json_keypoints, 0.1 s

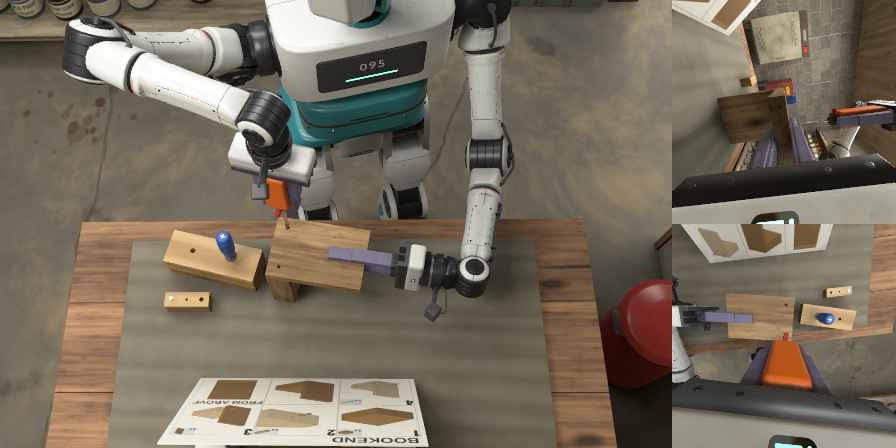R 351 -213 300, 1 -1 -100, -47 -88 1, 42. L 426 -138 162, -39 -92 0, 0 0 100, 20. Base. Camera 890 -201 1401, -39 6 -92, 22 97 -3
{"right": {"points": [350.0, -211.6, 419.5, 365.6, -185.7, 299.4, 336.6, -240.3, 299.7]}, "left": {"points": [472.3, -27.8, 162.3, 425.5, -138.3, 182.1, 425.6, -138.3, 142.3]}, "base": [0.0, 0.0, 0.000]}

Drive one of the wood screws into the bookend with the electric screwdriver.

{"right": {"points": [351.0, -213.4, 406.3, 363.1, -191.0, 286.2, 338.5, -236.7, 286.5]}, "left": {"points": [473.1, -28.8, 162.6, 425.7, -139.0, 173.0, 425.7, -139.1, 153.0]}}
